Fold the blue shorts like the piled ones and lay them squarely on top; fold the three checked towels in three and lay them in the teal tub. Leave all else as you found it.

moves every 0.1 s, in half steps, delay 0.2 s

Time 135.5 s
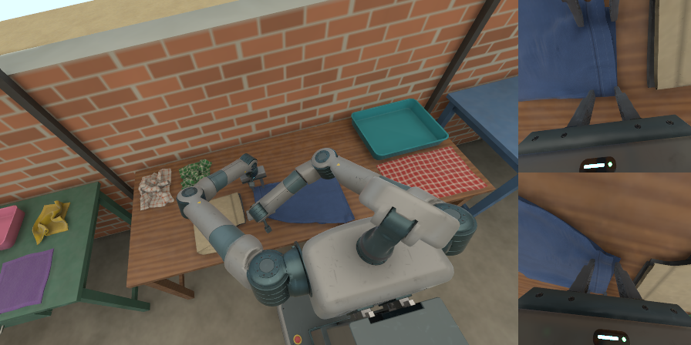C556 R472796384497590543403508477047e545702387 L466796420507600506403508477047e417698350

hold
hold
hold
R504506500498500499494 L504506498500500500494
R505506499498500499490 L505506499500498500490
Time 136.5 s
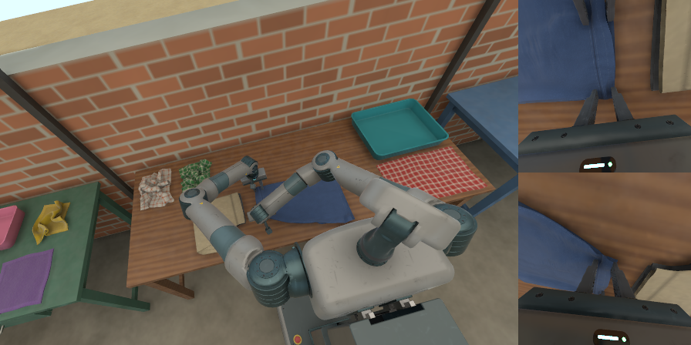C556 R472798384496590543403507477032e546703387 L466799420506600507403508477032e418699351

R511504502500500500494 L508504498500500500494
R511504502 L507504500
R511504502498500499495 L507506500500500500494
R512504500 L507504500
R511506502498500499494 L507504500500500500494
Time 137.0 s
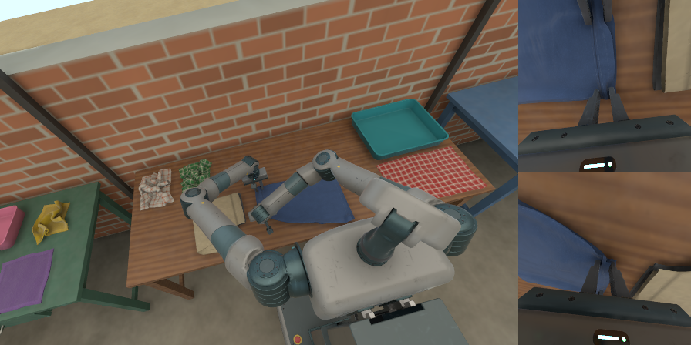C556 R473798384496590543403507477018e547703388 L467799420506600507403508477018e418700351

R511506502 L507504500
R509506501498500499493 L507506500500500500493
R513506501500502500493 L509506501500500500493
R513506501500502500494 L511506502500500500495
R513506501498500499494 L511506502500500500495
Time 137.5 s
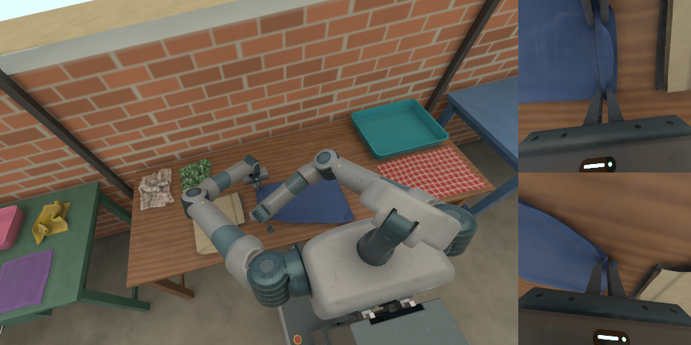C556 R474798384497590543403508477012e547703389 L469799421506600507403508477011e419700352

R510506499498500499494 L509506501502500501495
hold
hold
L503506499500500500500
hold
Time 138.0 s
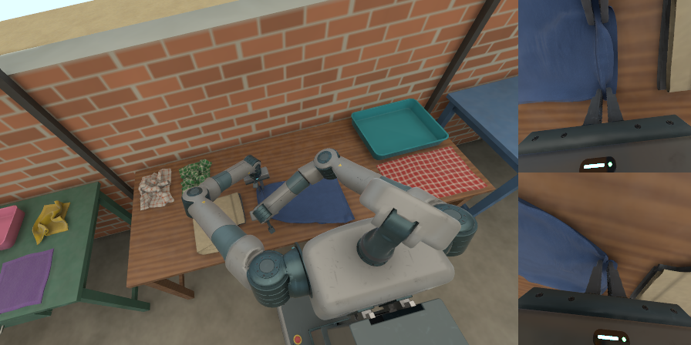C556 R475797385497590544403508477012e548703389 L469799421506600507403508477011e419700352

hold
hold
R510498499497500501500 L507496500501500503500
R513488501498500503500 L509486501500500504500
R520474502496500507500 L517472503499500506500
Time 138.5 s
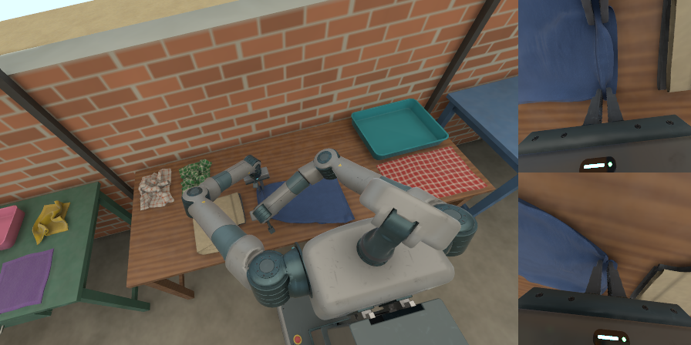C556 R475797385497590544403508477012e548703389 L469799421506600507403508477011e419700352

R524460503497500510500 L523460504499500509500
R528450503496500511500 L529450506498500511500
R533448503497500512500 L532448505497500512500
R536452505497500512500 L535450504496500514500
R540456507497500512500 L540454507496500514500
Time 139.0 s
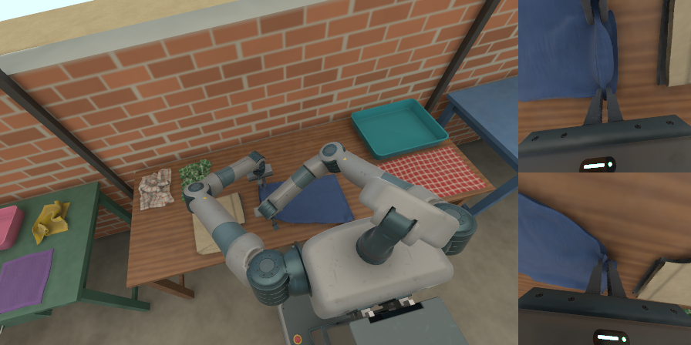C556 R480790386491591541403501477012e555698396 L474792422500600506403502477010e422696356

R543458507497500512500 L543458507496500514500
R546460509497500512500 L548460510496500514500
R550462509496500514500 L550462509496500514500
R555466509496500514500 L552464510496500514500
R555470509497500512500 L553468508497500512500
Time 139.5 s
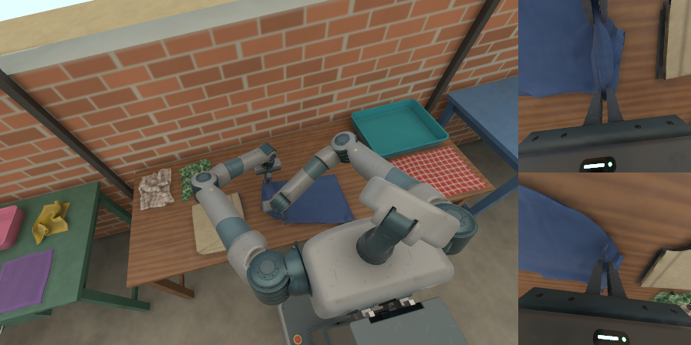C556 R488782387483590540403492476012e568693403 L482783424491600503403492477010e431691364

R552474510497500512500 L553474508497500512500
R546480509 L546480509498500511500
R538486506498502508500 L535484507499500509500
R526492504 L524490503
hold
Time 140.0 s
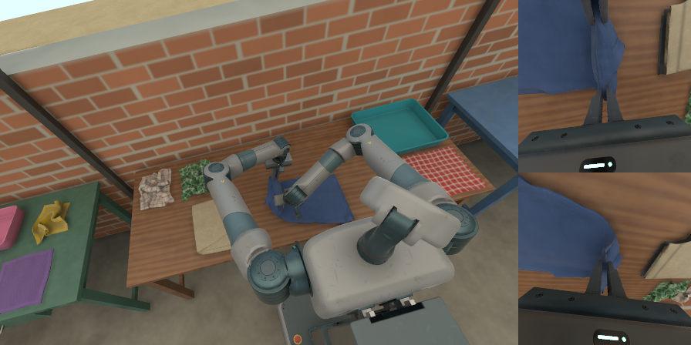C556 R498777390475589538404483477012e582691408 L491779426483598501404483477010e442688371

hold
hold
hold
hold
R498502496501500498500 L497506498501500498500
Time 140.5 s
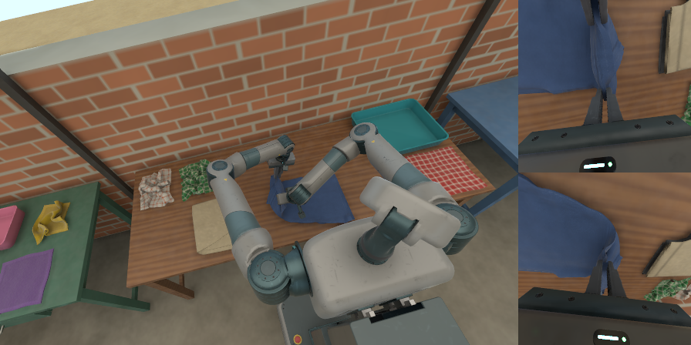C556 R499777390475589538404482478012e584691408 L493778426482598501404482477010e443688372

R493506496500500496500 L492512498502500497500
R485514494500498493500 L484524495501500494500
R481518493501498491500 L476530493502500492500
R475522492501500491500 L472536493502500489500
R471522490502500489500 L468536491503500488500
R468524491500500488500 L466536491503500488500
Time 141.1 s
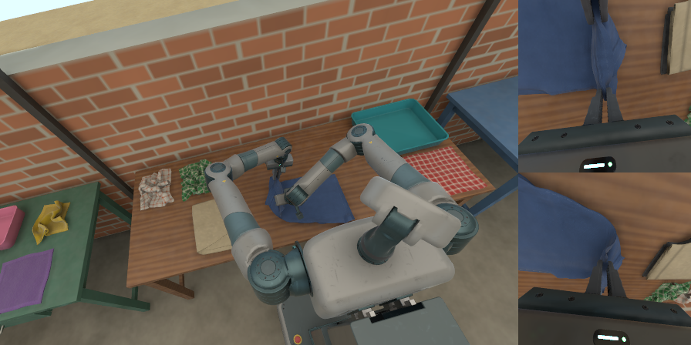C556 R497779389478590538404486477012e578692407 L490782426485599502404486477010e439691369

R467524490500500488500 L464536490504500489500
R465524489499500490500 L461534491503502490500
R464522490499500490500 L459534490502500492500
R462522489499500490500 L458532489502500492500
R460522488498500492500 L455530490502500492500
